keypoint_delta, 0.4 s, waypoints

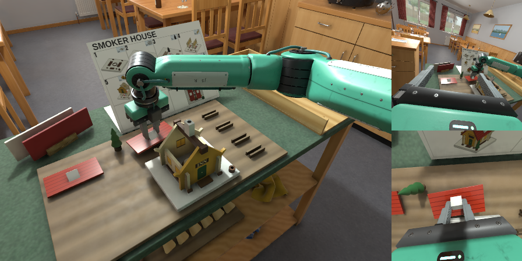R -137 459 544, -5 99 12, 76 -4 65, 27. L -259 207 100, -23 7 97, 97 -8 23, 110. Base. Camera 525, 0 64 77, 100 1 0

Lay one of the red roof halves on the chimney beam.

R483460489545503496515498495 L500500500 B500500500
